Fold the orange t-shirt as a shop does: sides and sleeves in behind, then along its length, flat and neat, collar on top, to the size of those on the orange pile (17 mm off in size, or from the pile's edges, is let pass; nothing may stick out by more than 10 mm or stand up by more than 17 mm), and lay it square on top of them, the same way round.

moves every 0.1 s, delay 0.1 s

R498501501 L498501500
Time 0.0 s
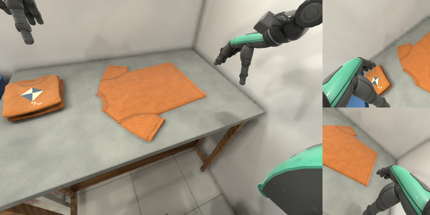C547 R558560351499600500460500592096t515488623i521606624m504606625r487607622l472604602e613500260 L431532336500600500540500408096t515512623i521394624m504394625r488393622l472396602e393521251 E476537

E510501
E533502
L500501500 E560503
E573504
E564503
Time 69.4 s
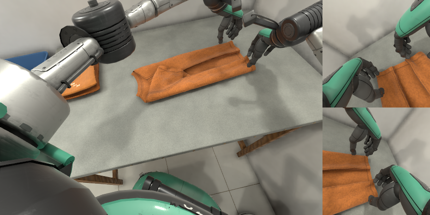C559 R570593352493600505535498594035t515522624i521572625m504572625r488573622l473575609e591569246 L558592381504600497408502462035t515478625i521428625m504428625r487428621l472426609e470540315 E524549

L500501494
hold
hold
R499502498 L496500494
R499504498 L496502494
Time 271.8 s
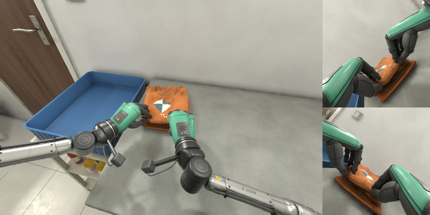C544 R507596334492570571492429570000t513540624i518551626m503548626r487547622l473549609e594588250 L486597338547570553453571447003t516465625i521448626m504448625r487452622l473452610e382552258 E502532

R498502499 L498500498
hold
hold
R500501498
hold
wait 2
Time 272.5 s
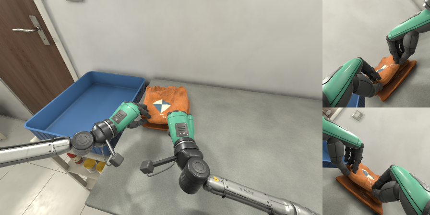C544 R506596333492570571492429570000t513540624i518551626m503548626r487547622l473549609e593588250 L485597338547570553453571447003t516465625i521448626m504448625r487452622l473452610e382552258 E502532

Rt504516493i502490496m501498497r500504500l499504501 Lt500485495i499507497m500501499r500496500l499496500
R500500499t503500498i503504500m500511500r499515501l498514501 L500500498t499499498i500494500m500491500r500488501l497485501
Rt502486500i502517501m500520500r499524502l499521501 Lt499510499i500484500m500484500r499480500l499479501
Rt501483500i501519501m500518500r500516500l499519500 Lt499513500i500484499m500485500r500485500l500481500
Ri501518500m501513500r501508498l501511499 Lt499513501i500486499m500489500r501491499l502490499
Rt500493500i501509498r501504498l501505499 Lt500506500i500494499m500495500r501493500l501495499
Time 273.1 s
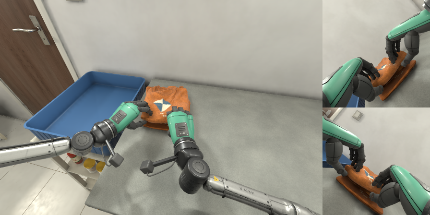C544 R506596333492570571492429570028t515524624i521567626m504568625r487568622l471571610e593588250 L485596338547570553453571447031t515476624i521431625m504430625r487433622l472429610e382552258 E502532

Ri500504499m500503500 Lt500501500i500498500m500499500
Ri500501499
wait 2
L500500498
R500500498 L499499498
R500499497 L499499498
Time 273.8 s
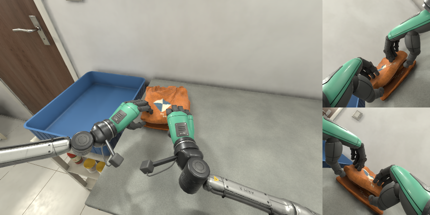C544 R506596333492570571492429570034t515522624i521571625m504571625r488571621l472573610e593588250 L485596338547571553453571447033t515477624i521429625m504429625r488428622l472427610e382551257 E502532

R500499497 L499498498
R500498497 L499497497
R500497497 L499497497
R500496496 L499497497
R501496496 L498496497
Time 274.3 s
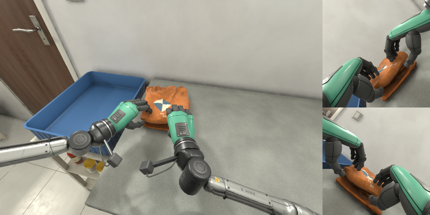C544 R506594332492570571492429570034t515522624i521571625m504571625r488571621l472573610e593588250 L485595337547571553453571447033t515477624i521429625m504429625r488428622l472427610e381551256 E502532

R501497496 L498496497
R500497496 L498496496
R500497495 L498497496
R500498495 L498497496
hold
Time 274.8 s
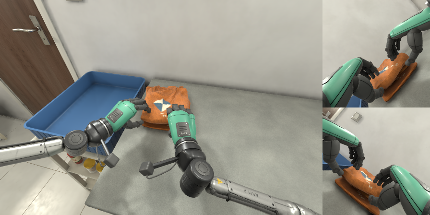C544 R507592331492570571492429570034t515522624i521571625m504571625r488571621l472573610e594588250 L484593336547570553453571447033t515477624i521429625m504429625r488428622l472427610e380549255 E502532

hold
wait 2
R500500498
Re494507495
Re487518483
R499501498500499500500e481524475
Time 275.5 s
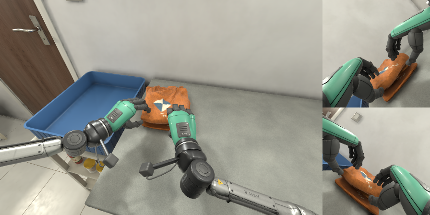C544 R507592330492570571492429570034t515522624i521571625m504571625r488571621l472573610e592592246 L484593336547570553453571447033t515477624i521429625m504429625r488428622l472427610e380549255 E502532

Re477524473
R500501498500500500500
hold
hold
R500500499
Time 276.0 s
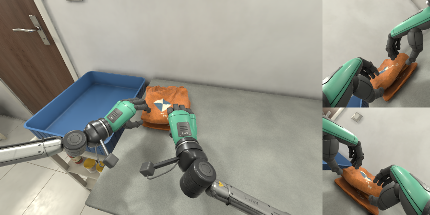C544 R507592331492570571492429570034t515523624i521571625m504571625r488571621l472573610e591594243 L484593336547570553453571447033t515477624i521429625m504429625r488428622l472427610e380549255 E502532

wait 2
Rt508504501i500507501m500502500
Rt534520496i502526499m500515502r499508502l500502500
Rt550539482i504549489m500545501r499523502l497511499
Rt543556465i505556478m500564489r496554491l492530491
Rt513560456i504541478m501559479r496557481l490538483
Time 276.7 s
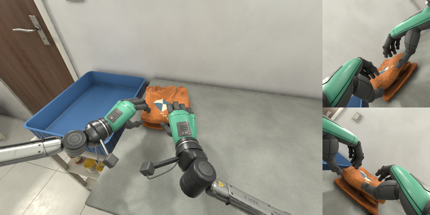C544 R507592331492570571492429570044t566558609i524619616m504615627r486598623l469586608e591594243 L484593336547570553453571447033t515477624i521429625m504429625r488428622l472427610e380549255 E502532

Rt490546465i502521485m501533481r497541480l492532482
Rt486524482i501509491m501513489r499518487
Rt491509494i500506494m500506494r499510491l498509492
Rt496503499m500506493r499507493l499506494
Rt497501500 Lt508497501i500494501m500498501
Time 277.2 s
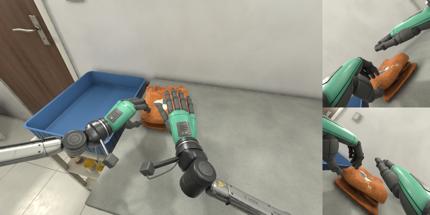C544 R507592331492570571492429570029t557603575i527643598m504651605r482643599l460621587e591594243 L484593336547570553453571447033t515477624i521429625m504429625r488428622l472427610e380549255 E502532

Ri500500499 Lt533480496i501476500m500484502r499492501l500498500
Rm500501499l500501499 Lt549460482i503451489m500455500r498472501l497488499
Rl500501498 Lt543444465i505441475m500436489r496444489l492472492
Lt513440456i504456475m501442479r496444481l489459481
Lt489454464i503477483m501467481r497459476l492468482
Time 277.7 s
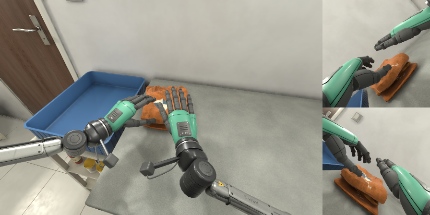C544 R507592331492570571492429570030t555604575i526643597m505654602r482645597l460623586e591594243 L484593336547570553453571447041t571421593i525366606m504365618r484376615l465399602e380549255 E502532

Rl500501499 Lt487476482i501491492m501486489r499481484
Lt494492493i501496496m500491491r500491491l499492493
Lt496498499r500496496l499494494
Rl499501498e503493511
Re509483522
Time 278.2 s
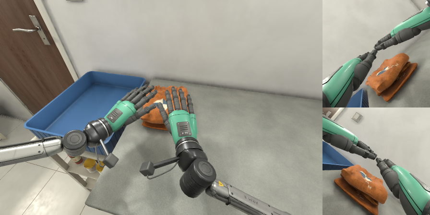C544 R507592331492570571492429570030t555604575i526643597m505654602r482645597l460623585e591593245 L484593336547570553453571447030t556396574i527356597m504347602r483355597l460378586e380549255 E502532

Re512476529
R500500499l500501499e511474529
Re509473527
Rl500502498e507473526
Rl500502498e506473525
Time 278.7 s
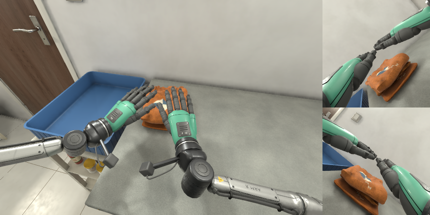C544 R507592331492570571492429570030t555604575i526643597m505654602r482645597l460623585e597580258 L484593336547570553453571447030t555396574i527356597m504347602r483355597l460377585e380549255 E502532

Re504473524
Re502472523
R499500499e500471522
R499500499500500500500l500499501e498472521
R500500499e498481514
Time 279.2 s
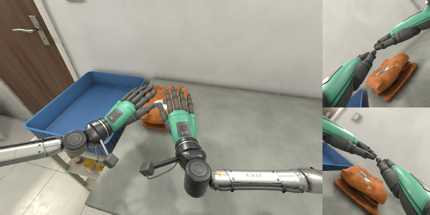C544 R507592331492570571492429570030t555604575i526643597m505654602r482645597l460624584e598565269 L484593336547570553453571447030t555396574i527356597m504347602r483355597l460377585e380549255 E502532

Rl500499501
hold
hold
R501501499499500500500 L496500501499500501500
R502502501497500500500 L491500504498501502500
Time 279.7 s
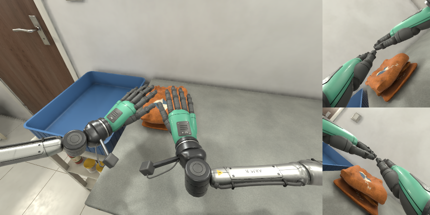C544 R507592331492571570492429570030t555604575i526643597m505654602r482645597l460623585e598563270 L483593336546571553453570447030t555396574i527356597m504347602r483355597l460377585e380549255 E502532

R502503503496501500500 L486500507497501503500
R503503503496501500500 L483500510496501503500
R504503504495501500500 L481501512496502504500
R504504504494501500500 L481502513495502504500
R504506505494502499500 L480503514495502505500
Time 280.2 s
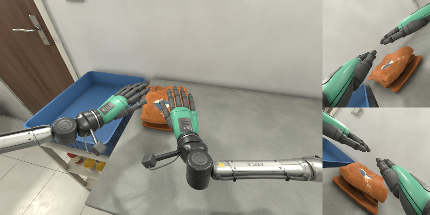C544 R509593333493577564493436577030t555604575i526643597m505654602r482645597l460623585e599562270 L474593342543578546447563443030t555396574i527356597m504347602r483355597l460377585e378544253 E502532

R504506506494502499500 L479503516495502505500
R504506506494502500500 L479503517495503506500
R503507506494502500500 L480504517495503506500
R503507506495502500500 L482505518495502506500e510497518
R503507505495501500500 L483508518494502505500e511503519
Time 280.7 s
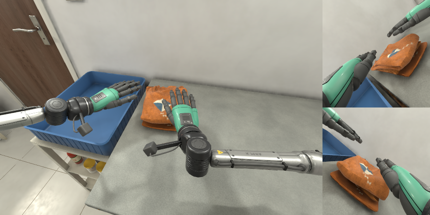C544 R511597337496583555495445583030t555604575i526643597m505654602r482645597l460623585e598561271 L463596351537585536438552441030t555396574i527356597m504347602r483355597l460377585e380539257 E502532

R502508505495502500500 L484511518494502505500e513507521
R502509506496502499500 L486511517495502505500
R501507505497502499500 L488511516496502505500
R502507503497502500500 L490511514497502505500
R501506502497501500500e496498504 L492509511498502504500
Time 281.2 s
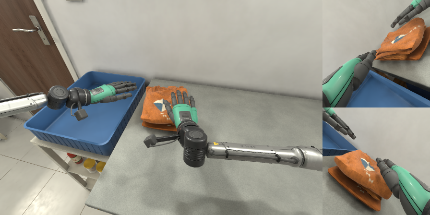C544 R512601339499587549498451587030t555604575i526643597m505654602r482645597l460623585e597562272 L455603361530592526431540439030t555396574i527356597m504347602r483355597l460377585e384540263 E502532

R501505502e496497504 L495507508498501503500
L497504504
hold
hold
hold
R499501497499501500500
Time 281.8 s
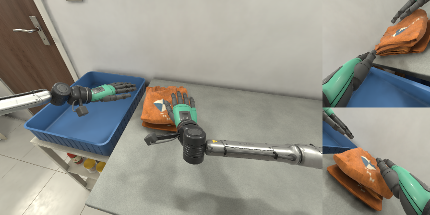C544 R512603340499588547498453588030t555604575i526643597m505654602r482645597l460623585e597561272 L454605363528593524430537439030t555396574i527356597m504347602r483355597l460377585e386541266 E502532

R498501495498501500500
R497501493498501500500
R497501492
R498502492499501500500
R498503494
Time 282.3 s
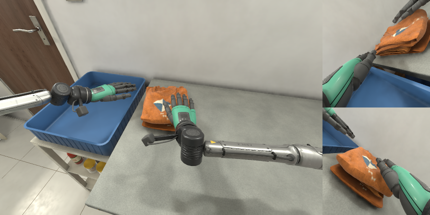C544 R511603338499589545500455589030t555604575i526643597m505654602r482645597l460623585e596562273 L454605363528593524430537439030t555396574i527356597m504347602r483355597l460377585e386541266 E502532

R499506496499500500500
R499509497
R499511497
R499513498
R500513498
